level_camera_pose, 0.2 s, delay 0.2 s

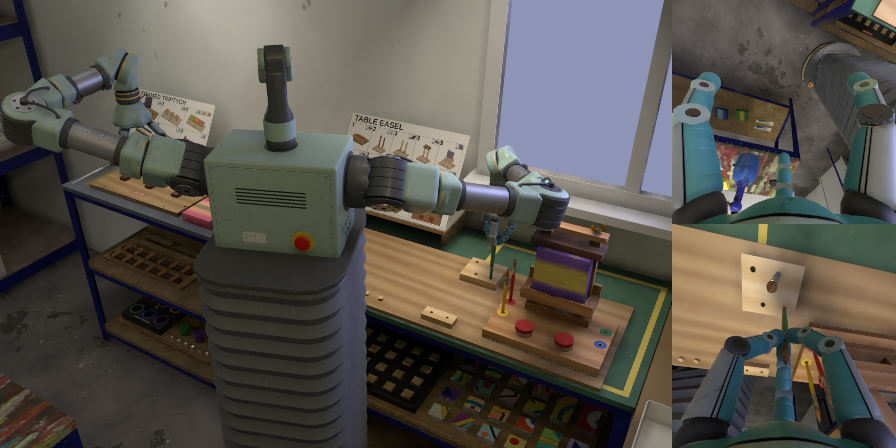R 412 969 1558, 0 100 1, 60 1 -80, 3, tips 0 -8 146, 9 5 146, -9 4 146. L -530 690 1567, 0 100 0, 96 0 28, 142, tips 0 82 147, 71 -41 147, -71 -41 147. Base. Camera 1131, -1 50 86, 100 3 0
R603742639500600501560501420003t500500500i500500500m500500500 L367673642500600500596500528142t500500500i500500500m500500500 B500500500

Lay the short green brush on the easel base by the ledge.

R603736639500600501560501420000t500510495i486493492m513493492
